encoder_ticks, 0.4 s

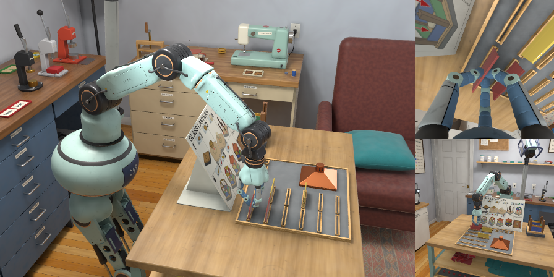R joints 17 50 72 3 53 -18, 587 -178 909, 0 1 -100, 100 -1 0, 2, tips 0 -10 147, 6 5 147, -7 5 146. Torso joints 306. Base. Camera 732 -1347 1780, -22 85 -48, 97 24 0
2238,2611,2869,2078,2649,1845,2,0,-10,147,6,5,147,-7,5,146,306,0,0,2048

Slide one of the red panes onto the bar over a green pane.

2231,2580,2884,2076,2665,1874,0,0,0,142,-4,-3,140,2,-1,140,306,0,0,2048
